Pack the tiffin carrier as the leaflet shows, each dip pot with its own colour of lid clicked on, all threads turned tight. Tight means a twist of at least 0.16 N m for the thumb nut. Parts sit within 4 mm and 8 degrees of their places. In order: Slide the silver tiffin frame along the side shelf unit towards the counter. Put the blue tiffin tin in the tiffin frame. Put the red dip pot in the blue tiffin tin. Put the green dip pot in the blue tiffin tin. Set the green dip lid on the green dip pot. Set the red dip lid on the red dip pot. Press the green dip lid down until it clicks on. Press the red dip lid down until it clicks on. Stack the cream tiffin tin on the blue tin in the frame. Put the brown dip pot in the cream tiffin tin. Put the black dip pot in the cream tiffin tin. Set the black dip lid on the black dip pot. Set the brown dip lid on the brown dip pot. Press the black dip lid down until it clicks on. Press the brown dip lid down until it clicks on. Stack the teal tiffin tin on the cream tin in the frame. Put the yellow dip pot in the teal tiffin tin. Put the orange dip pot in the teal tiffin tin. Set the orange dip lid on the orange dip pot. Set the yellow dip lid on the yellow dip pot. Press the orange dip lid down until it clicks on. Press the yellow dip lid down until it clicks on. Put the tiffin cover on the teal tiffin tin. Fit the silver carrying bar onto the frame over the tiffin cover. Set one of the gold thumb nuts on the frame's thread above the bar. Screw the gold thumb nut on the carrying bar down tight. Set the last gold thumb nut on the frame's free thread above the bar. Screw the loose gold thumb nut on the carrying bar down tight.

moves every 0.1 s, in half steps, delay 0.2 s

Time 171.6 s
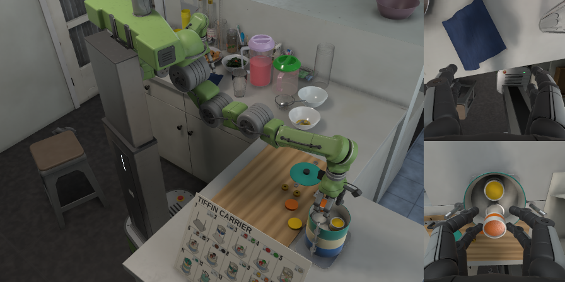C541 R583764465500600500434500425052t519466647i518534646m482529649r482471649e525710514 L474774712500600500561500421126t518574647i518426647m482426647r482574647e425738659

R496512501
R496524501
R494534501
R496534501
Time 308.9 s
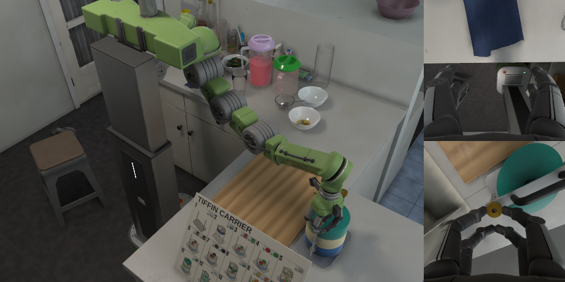C541 R573760443500600500592500539022t519482647i518519646m482507642r482494642e529717502 L459774713500600500575500433126t518574647i518426647m482426647r482574647e420738652

R496498501500514500500
R490498500500554500500
R484498499500590500500
R480498501500608500500t500513495i500484495
R481498505500612500500
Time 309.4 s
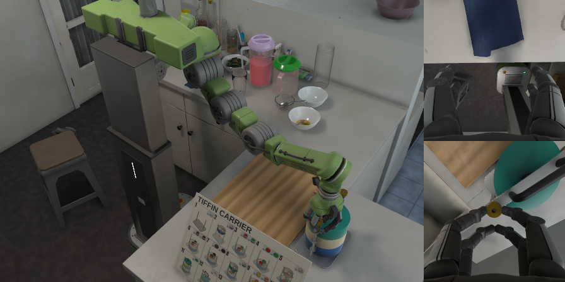C541 R572760442500600500599501516022t519481647i518519646m482507642r482494642e528718502 L459774713500600500575500433126t518574647i518426647m482426647r482574647e420738652

R481500509500614500500
R484500513500614500500
R486500514500612500500
R489500518500612500500
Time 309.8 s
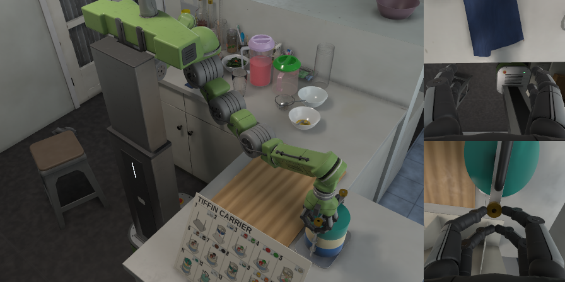C541 R568760444499600500574500433022t519481647i518519646m482507642r482494642e526723503 L458774713500600500575500433126t518574647i518426647m482426647r482574647e420738652

R493500519500612500500
R497500519500598500500
R498498512500560500500
Re497492505 Le500502500
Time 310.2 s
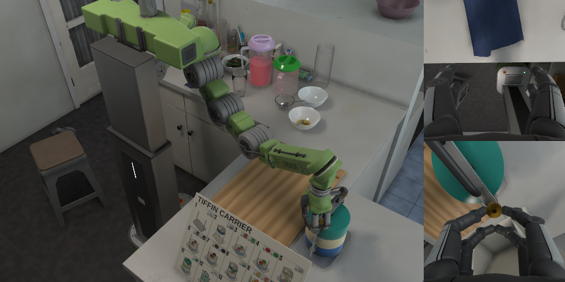C541 R567760447500600500514500401022t519481647i518519647m482507642r482494642e525725504 L459774713500600500575500433126t518574647i518426647m482426647r482574647e420738652

hold
hold
hold
R500500500t500508497i500489496m500497499r500502499
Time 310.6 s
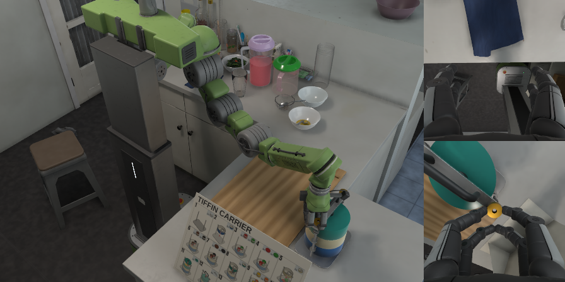C541 R567760447499600500497500400022t519482646i518520647m482507642r482494642e525724506 L459774713500600500575500433126t518574647i518426647m482426647r482574647e421739652

R500500500500492500500t500502500i500497500m500499500r500501500
R501500494500454500500t500499500i500501500m500501500r500499500
R502500488502416500500t500499500i500502500m500501500r500498500
R504500485500394500500t500498500m500502500r500498500
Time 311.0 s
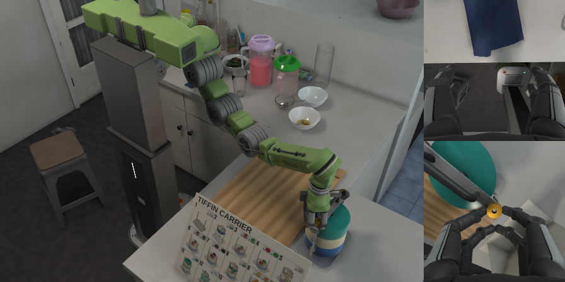C541 R567760447499600500502500400024t518481647i518520647m482508643r482494643e525724506 L458774713500600500575500433126t518574647i518426647m482426647r482574647e420739652

R506498485500388498500t500498500i500502500m500503500r500497500
R506498487500388498500t500497499i500503500m500504500r500496500
R508496489500388500500i500502500r500497500
R511496492500388500500
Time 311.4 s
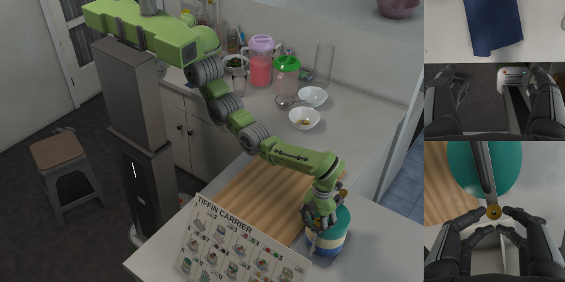C541 R569760444500600501576501435029t518478647i518523647m482511643r482491643e526719504 L459774713500600500575500433126t518574647i518426647m482426647r482574647e420739652

R515498495500388500500t500501500i500499500m500507502r500492502
R516498499500388498500t500501501m500508503r500490503
R514498502500396498500m500508503r500490503
R507498503500434500500m500506502
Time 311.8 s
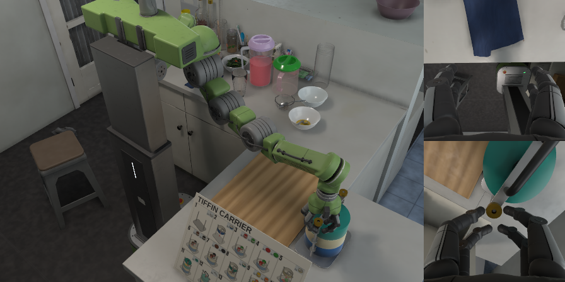C541 R572760443499600500600501510030t518477646i518523647m482516644r482484644e527714503 L459774713500600500575500433126t518574647i518426647m482426647r482574647e420739652

R501498504500474500500r500496501
Rr500498501
R496498501
hold
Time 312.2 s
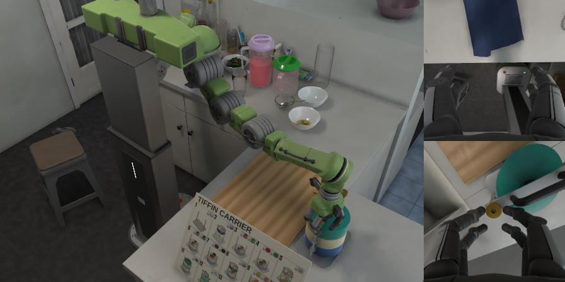C541 R573760443500600500592500539030t518477647i518523647m482522646r482478646e528712503 L459774713500600500575500433126t518574647i518426647m482426647r482574647e420739652

Rm500501500
hold
R496498503
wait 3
Rt500506500i500494500m500496500r500505500
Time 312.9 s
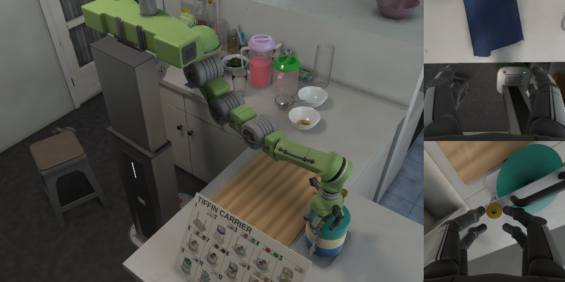C541 R573760443500600500592500538030t518477647i518523647m482523646r482477647e528713503 L459774713500600500575500433126t518574647i518426647m482426647r482574647e420739652

hold
R496498501500502500500t500506499m500496500r500505500
Rt500501499i500499499m500496500r500505500
R496498501500504500500t500500499m500496500
R496498501500510500500t500506498i500491497m500496498r500505498
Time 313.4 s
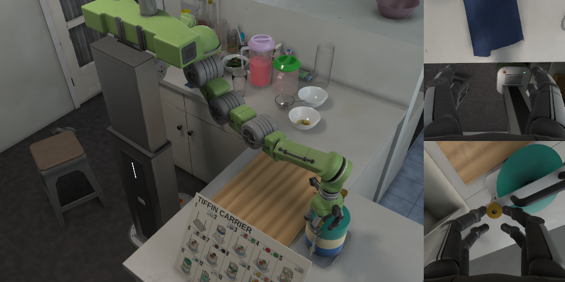C541 R573760443499600500593500538025t518480647i518521648m482519646r482483647e528713503 L459774713500600500575500433126t518574647i518426647m482426647r482574647e420739652

R492498499498542500500t500511497i500485495m500491496r500510496
R486498498498580500500t500515495i500480493m500486494r500514494
R482498501500604498500m500489496r500511495
R480498503500610498500r500506497
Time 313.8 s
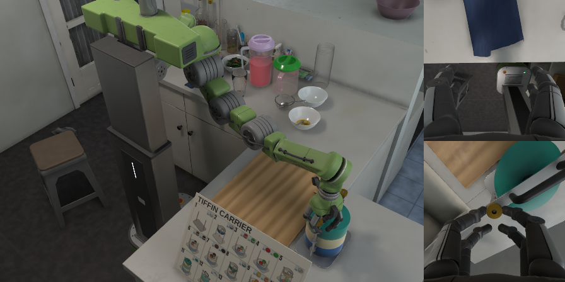C541 R572760443499600500598501519023t518481647i518520647m482512644r482490644e528714503 L459774713500600500575500433126t518574647i518426647m482426647r482574647e420739652

R481498507500612500500
R483498511500612500500
R486498514500612500500
R488498516502612500500e493512507
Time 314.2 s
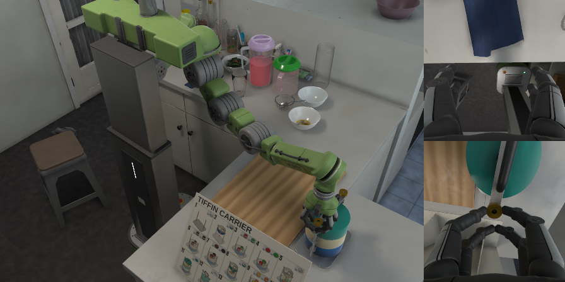C541 R568760444500600500577500436022t518481647i518519647m482507642r482494642e525720504 L459774713500600500575500433126t518574647i518426647m482426647r482574647e420739652

R491498518502610500500
R495498517500604500500
R498498512500568500500
hold
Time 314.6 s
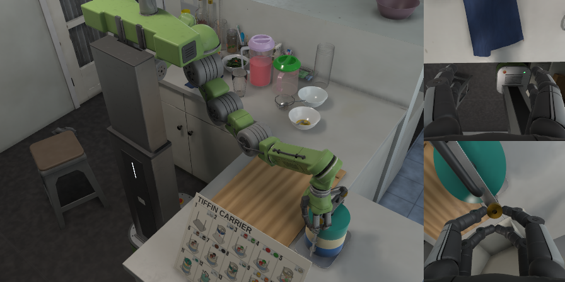C541 R567760447500600500510500401022t518482647i518520647m482507642r482494642e524724506 L459774713500600500575500433126t518574647i518426647m482426647r482574647e420739652

R496498501500504500500
hold
Rt500510496i500485495m500497499r500503499
R498498500500498500500t500503499i500495499m500499500r500501500
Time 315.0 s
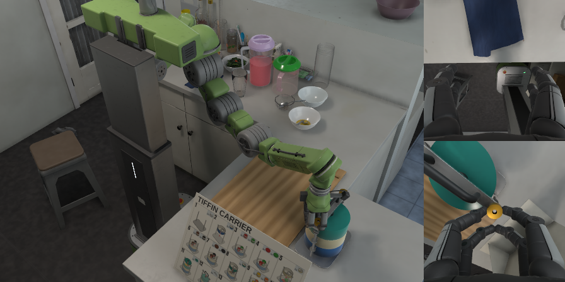C541 R567760447500600500498500400022t518482647i518520647m482507642r482494642e524724506 L459774713500600500575500433126t518574647i518426647m482426647r482574647e420739652

R498498500500490500500t500499500i500501500m500501500r500499500
R497498494500456500500t500499500m500501500r500499500
R500498488500416500500t500498500i500502500m500502500r500498500
R502498486500394500500t500498500i500502500m500503500r500497500
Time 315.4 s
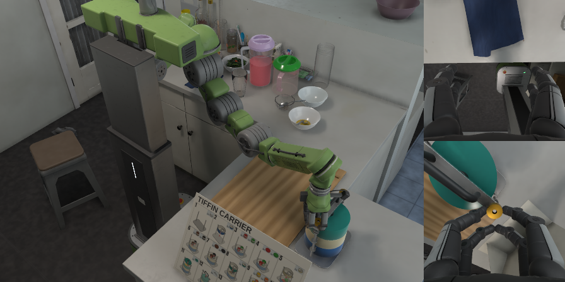C541 R567760447500600500504500400025t518480647i518521647m482508643r482493643e525724506 L459774713500600500575500433126t518574647i518426647m482426647r482574647e420739652

R506498485500388500500t500496500i500504500m500504500r500496500
R508496489500390500500m500506501r500494501
R511498490500388500500t500499499i500500499m500508502r500491502
R513498492500388498500m500509503r500490503
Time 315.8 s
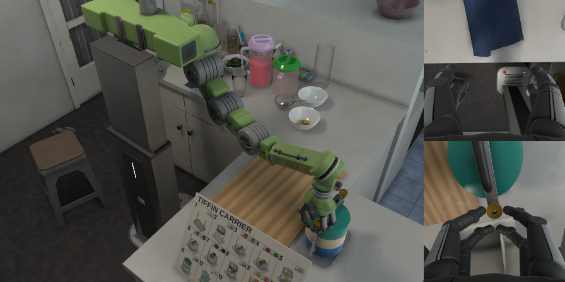C541 R568760444499600500570501429031t518477647i518524647m482511643r482490643e525720504 L459774713500600500575500433126t518574647i518426647m482426647r482574647e420739652

R514498496500388498500t500501500m500507503r500491503
R514496500500390500500i500499500m500505502
R512498502500396500500m500503501
R507498503500434500500r500498501
